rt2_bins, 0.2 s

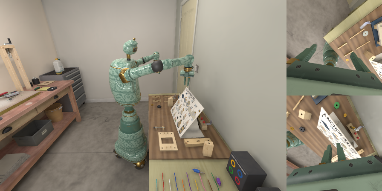R 586 -231 352, 0 0 -100, 91 -41 0, 17. L 337 332 323, -2 0 -100, 64 -77 -1, 110. Base. Camera 282 -1368 765, -7 91 -41, 100 5 -5

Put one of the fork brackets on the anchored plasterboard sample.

0 128 128 128 128 128 128 216 128 128 128 128 128 128 0 129 123 123
